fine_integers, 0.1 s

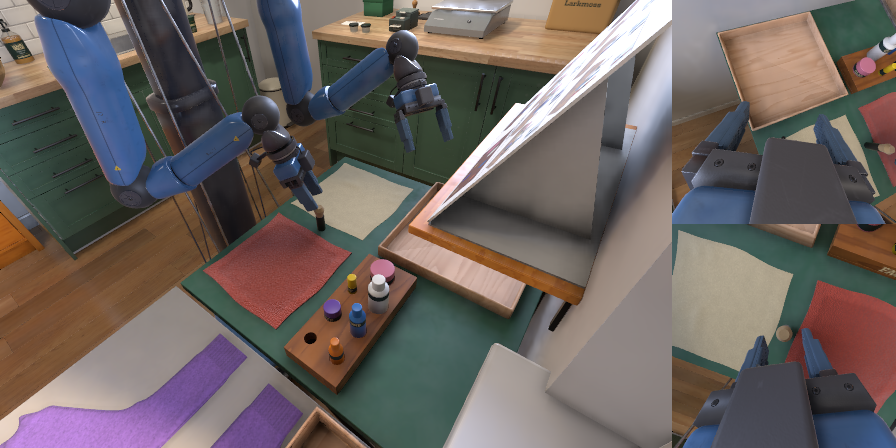R 313 1 104, 32 18 -93, 49 -87 0, 50. L 480 245 184, 56 -32 -76, -50 -87 0, 94. Base. Camera 781 -453 608, -49 55 -68, 79 61 -7
31266,118,10402,-28934,-7659,-5577,4989,47985,24486,18367,27006,-7279,9871,9400,0,0,0

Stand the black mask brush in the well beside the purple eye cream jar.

31447,265,9778,-28927,-7653,-5581,4989,47987,24479,18347,27006,-7280,9871,9400,3,4,2
